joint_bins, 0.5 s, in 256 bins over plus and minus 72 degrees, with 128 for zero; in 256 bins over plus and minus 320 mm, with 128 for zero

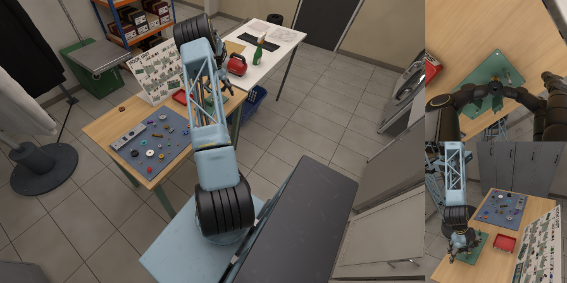R joints 41 60 -21 70 22 54 70, 563 -664 58, -1 0 -100, -72 -70 1, 23, tips 0 -26 158, 30 100 174, 0 20 160, -30 101 174. Torso joints 580. Base. Camera -16 144 864, 36 -47 -81, -80 -60 0

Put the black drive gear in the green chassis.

128 129 128 128 128 127 128 13 128 128 128 128 128 128 128 128 128 128 128 128 128 128 128 128
